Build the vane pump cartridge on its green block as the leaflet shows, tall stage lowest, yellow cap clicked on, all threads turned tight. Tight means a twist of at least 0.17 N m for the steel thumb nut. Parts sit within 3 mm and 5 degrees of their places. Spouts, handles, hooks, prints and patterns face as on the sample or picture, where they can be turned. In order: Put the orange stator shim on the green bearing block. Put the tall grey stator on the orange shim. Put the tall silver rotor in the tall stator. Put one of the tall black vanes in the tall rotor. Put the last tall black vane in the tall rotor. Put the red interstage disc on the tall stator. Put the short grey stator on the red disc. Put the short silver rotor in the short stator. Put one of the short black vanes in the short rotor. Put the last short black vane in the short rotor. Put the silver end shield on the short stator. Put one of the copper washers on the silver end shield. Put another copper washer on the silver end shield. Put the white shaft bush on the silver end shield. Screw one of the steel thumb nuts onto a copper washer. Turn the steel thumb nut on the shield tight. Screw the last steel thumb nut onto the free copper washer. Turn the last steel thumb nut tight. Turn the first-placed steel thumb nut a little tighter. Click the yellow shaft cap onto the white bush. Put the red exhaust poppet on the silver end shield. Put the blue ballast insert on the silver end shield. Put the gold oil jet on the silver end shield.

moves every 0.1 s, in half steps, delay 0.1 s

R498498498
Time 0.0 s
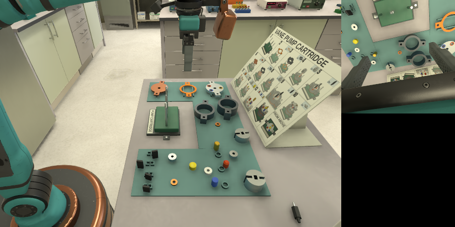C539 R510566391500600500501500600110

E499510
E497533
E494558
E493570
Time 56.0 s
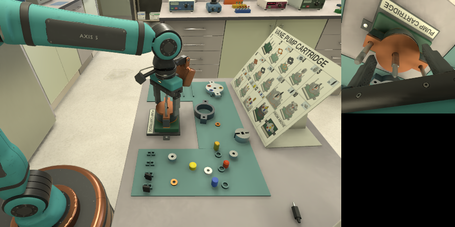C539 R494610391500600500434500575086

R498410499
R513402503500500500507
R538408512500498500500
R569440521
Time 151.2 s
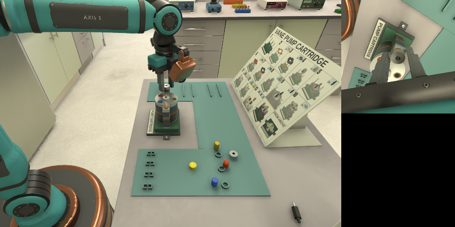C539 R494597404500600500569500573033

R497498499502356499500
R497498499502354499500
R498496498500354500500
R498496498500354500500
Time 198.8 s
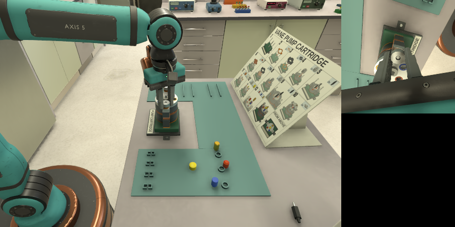C539 R494598379500600500409500458024

hold
hold
hold
R498496499500546500500
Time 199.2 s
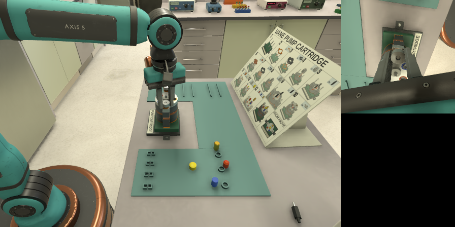C539 R494598379500600500406500466024

R498496499500582500500
R498496499500580500500
hold
R498496500500522500500
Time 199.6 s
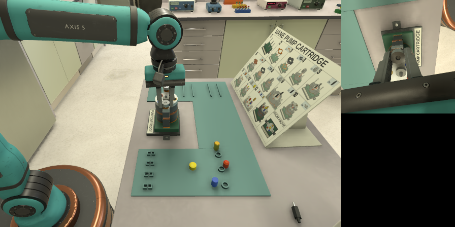C539 R494598379500600500400500496024

hold
hold
hold
hold
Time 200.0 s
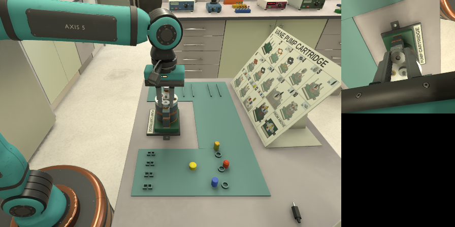C539 R494598379500600500400500505024

R498496500500546500500
R498496500500582500500
R498496500500580500500
R498496500500552500500
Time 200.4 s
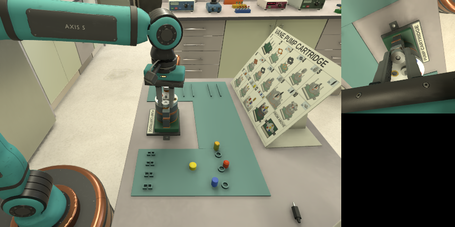C539 R494598379500600500403500523024

hold
hold
hold
hold
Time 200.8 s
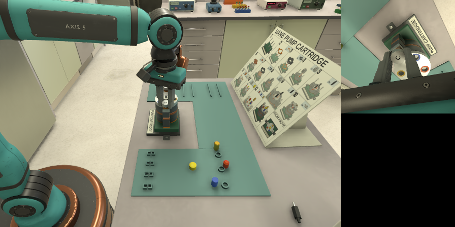C539 R494598379500600500410500543024

R497496499500546500500
R497496499500584500500
R497496499500582500500
R497496500500550500504
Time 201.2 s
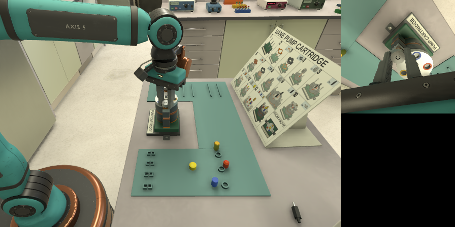C539 R494598379500600500419500559023

hold
R497496500500510500500
hold
hold
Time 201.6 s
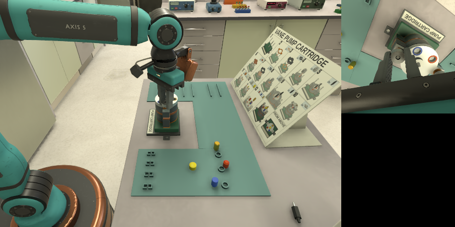C539 R494598379500600500433500574023

hold
hold
R496496499500504500510
hold
R496496499500502500500
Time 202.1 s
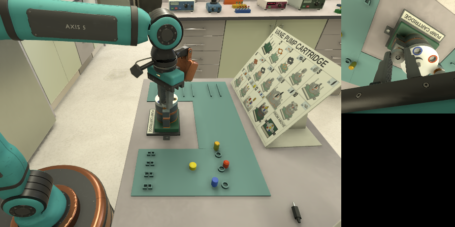C539 R494598379500600500434500575025

hold
R500490500
R499474502
R499464520
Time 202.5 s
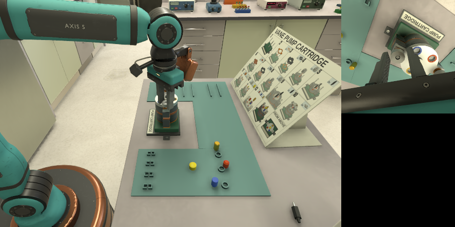C539 R494597379500600500434500575033

R498462551
R499472584
R501482609
R499494611
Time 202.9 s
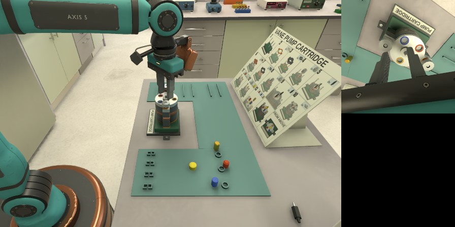C539 R494592388500600500434500575033

R498506599
R498520570
R497532540
R497530516
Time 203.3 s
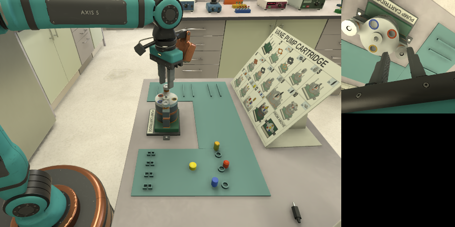C539 R494593403500600499434500575033

R499520504
hold
hold
R498498499500500500486
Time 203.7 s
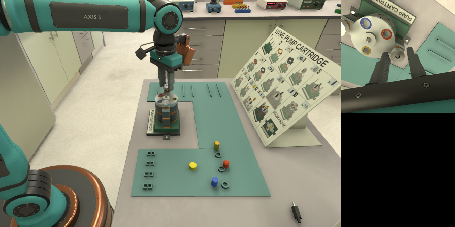C539 R494597404500600500434500575033

R497498497
hold
R496498499501500498492
hold
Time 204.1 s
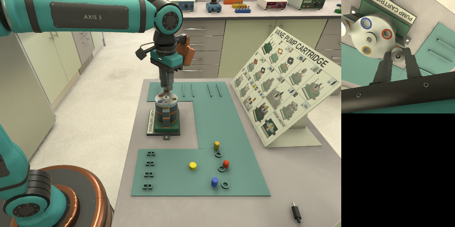C539 R495597404500600500434500575023

hold
R496498499500500500504
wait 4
R497498500500538500500
R497498500500574500500
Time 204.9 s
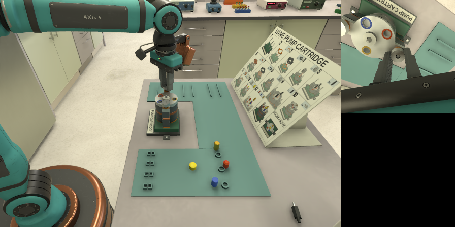C539 R495597404500600500435500576023

R496498499500602500500
R496498500500612500500
R496498498500616500500
R496498499500618500500
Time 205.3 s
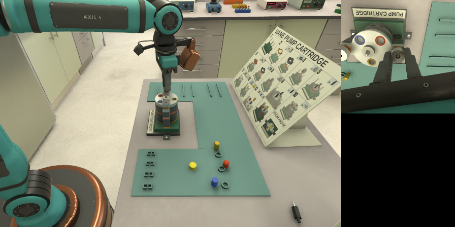C539 R495597404500600500483500598023

R496498500500620500500
R496498500500614500500
R496498501500582500500
R496498502500548500500
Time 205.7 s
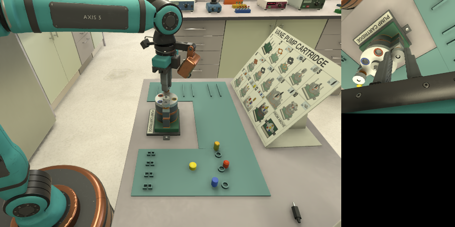C539 R495597404500600500544500590023

hold
hold
hold
hold
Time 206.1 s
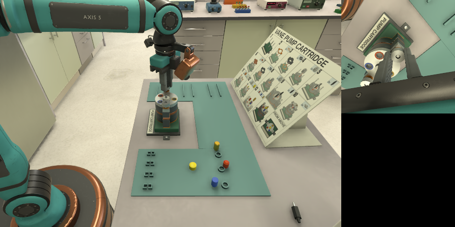C539 R495597404500600500555500583023

R497498502500548500500
R497498502500584500500
R497498502500582500500
hold
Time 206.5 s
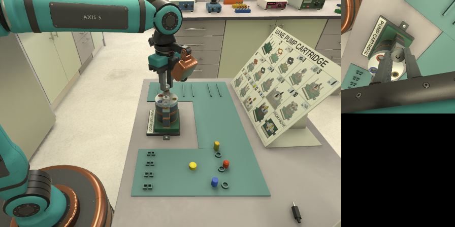C539 R495597404500600500575500567023

hold
hold
R497498501502508501500
hold
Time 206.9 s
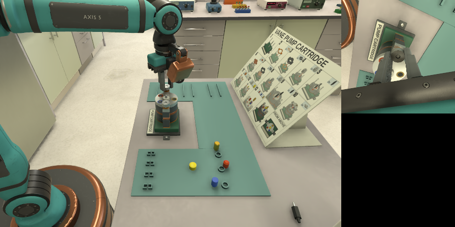C539 R494597404500600499583500556023

hold
hold
R496498502500504500510
R496498502500504500509
hold
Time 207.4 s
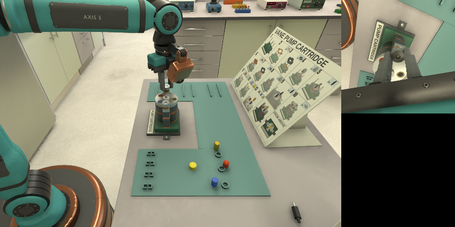C539 R494597404500600500583500555032

hold
R499488497
R499472497
R503456481
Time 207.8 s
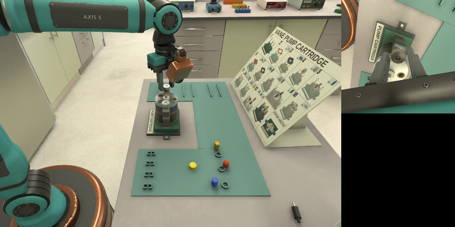C539 R494597404500600500584500554033

R512450451501498498503
R523458420
R530472394500496500500
R534488379500496500500
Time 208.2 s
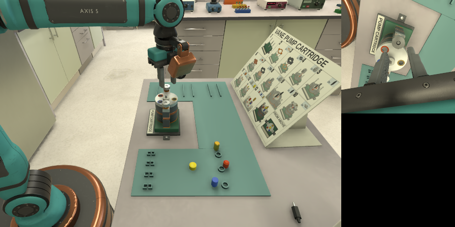C539 R496590398500600500584500555035

R536498373500496500500
R535510372500496500500
R536522372500496500500
R534538376498496499500
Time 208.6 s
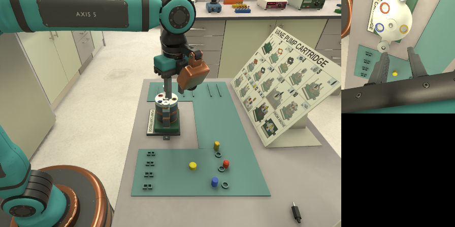C539 R502589378500600501583500556035

R533552382498496499500
R530564387498496499500
R530572391498496499500
R527578397498496499500
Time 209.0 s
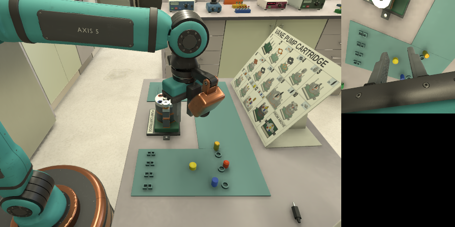C539 R508597359500600501581499558035

R526580406
R521576424498496499500
R512568450
R505550474
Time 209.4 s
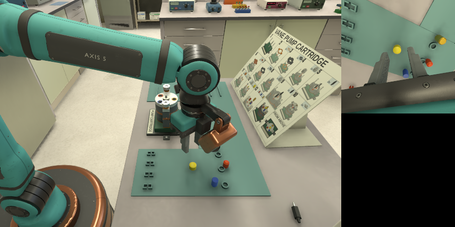C539 R513610343500600501580499560035

hold
R498510499
hold
hold
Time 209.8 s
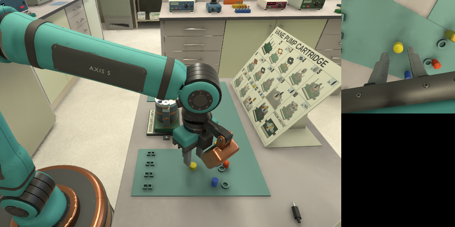C539 R514616340500600500580500561035

hold
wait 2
R498514499
R498528499
R498540499
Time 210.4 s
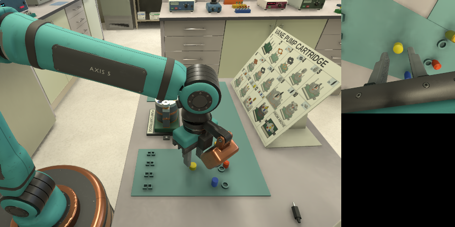C539 R514618340500600500580500560035

R497540500
R499530502
hold
hold
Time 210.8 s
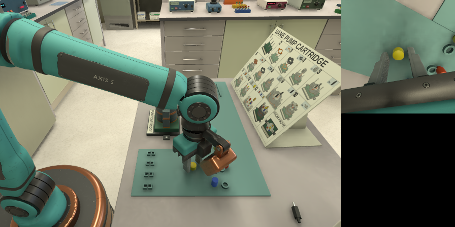C539 R514624340500600500580500560035

R498500499
R498498499499500502465
hold
hold
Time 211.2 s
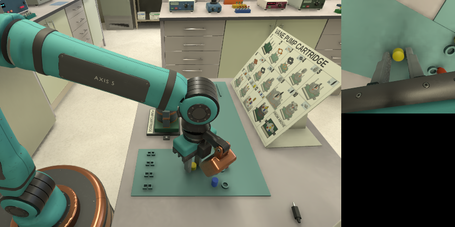C539 R514624340500600500580500560020

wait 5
R497500500
hold
hold
R499482502
R498462503
R493436512500498500500
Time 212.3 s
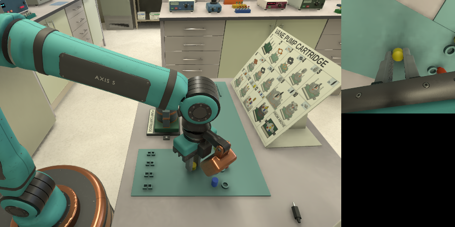C539 R514623340500600500580501560019

R487420528500494500500
R479412554501488498500
R469412579500482500500
R462414595500478500500
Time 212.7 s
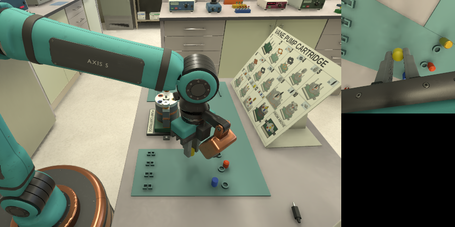C539 R512611345500600500577500564019

R457418603500476500500
R458420605503474500500
R458422607503474500500
R455430612501474501500
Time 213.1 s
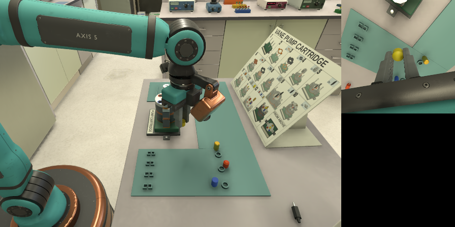C539 R505598362500600499568500574019

R453438616501474501500
R453456619501474502500
R453474614501476502500
R463500587502482499500
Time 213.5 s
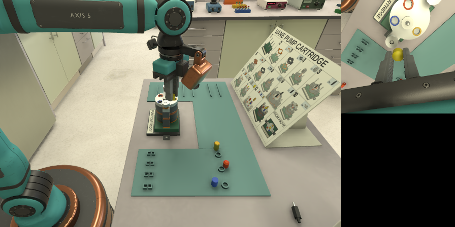C539 R498589381500600499556501583019

R475522557
R488526526
hold
hold
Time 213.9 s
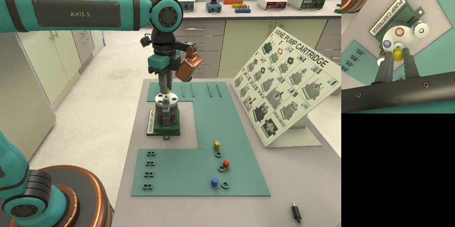C539 R494592390500600500551500586019

hold
R497498499
hold
R497502499
R498508501498500501500
R498514501
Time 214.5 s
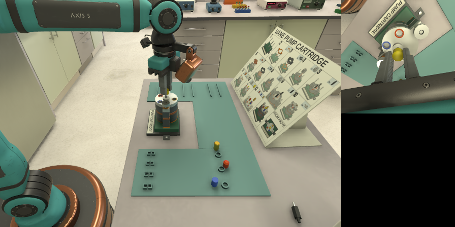C539 R494592390500600500551500586019

R498516501
R497520499
R499522498
R499524498
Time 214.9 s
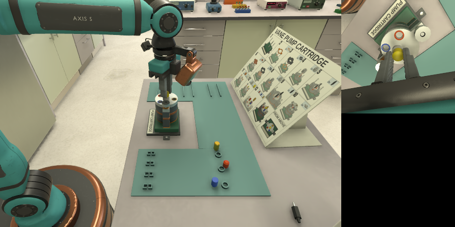C539 R494595390500600499551501586019

R497524499
R498526501
R498528501
hold
hold
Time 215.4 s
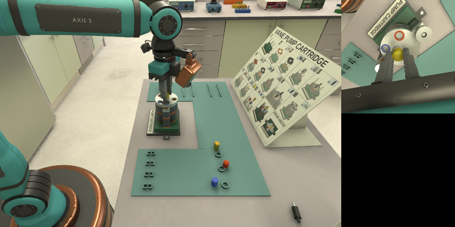C539 R494596390500600499551500586019

R498514501
R498504501
R498500501
R498498501
R498496501
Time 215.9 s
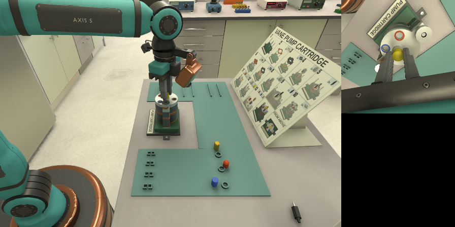C539 R494596390500600499551501586019

hold
hold
R498496501500500500510
hold
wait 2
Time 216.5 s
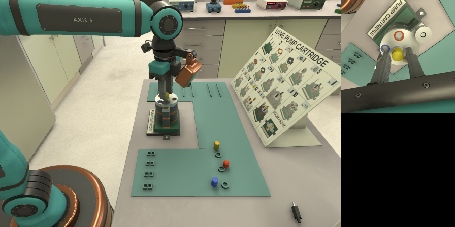C539 R494596391500600499551501586029

R497494499
R498478497
R502460492
R524458470
R547472442
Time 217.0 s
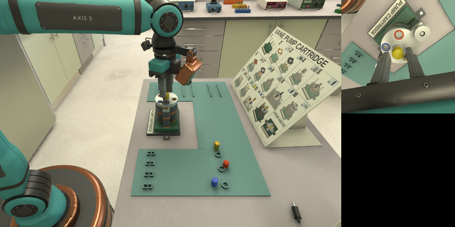C539 R494593390500600499551501586029

R569498417
R582520403
R585534396
R587542395
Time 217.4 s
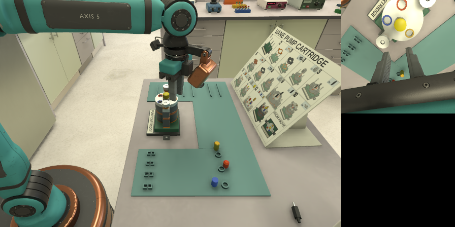C539 R504591379500600500551501586029

R586544393
R588546394
R588546394
R587546395
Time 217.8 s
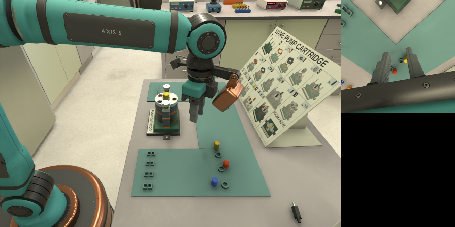C539 R519599362499600500551500586029

R584548399
R577552406
R558554429
R535554456
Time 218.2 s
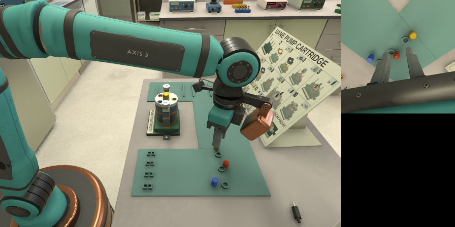C539 R533607346499600500551500586029

R514536480
hold
hold
R498500501
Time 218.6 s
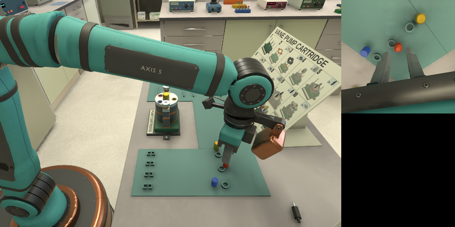C539 R537614340500600500551501586029

hold
hold
R498514501
R498530501502500499500
R498542501
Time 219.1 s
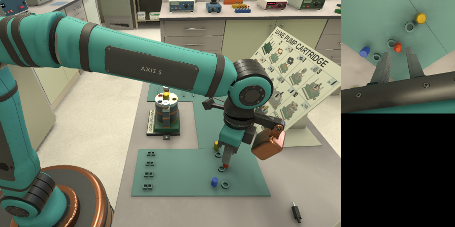C539 R538615340500600499551501586029

R497542499
R497530499
R497518499
R498506501
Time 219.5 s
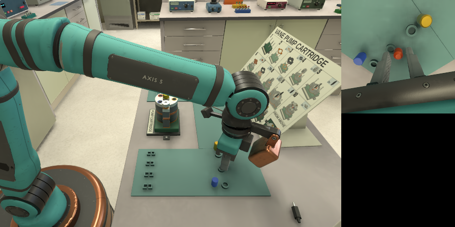C539 R537622340500600500551500586029

hold
hold
R498496501500498500482
hold
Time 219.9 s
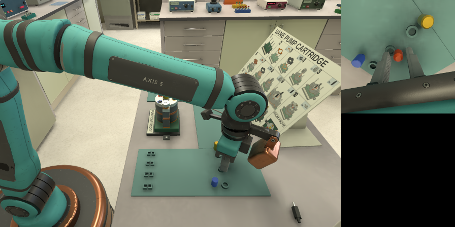C539 R537623340500600500551500586029

hold
R498498501500500500494
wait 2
R497480499
R497460502
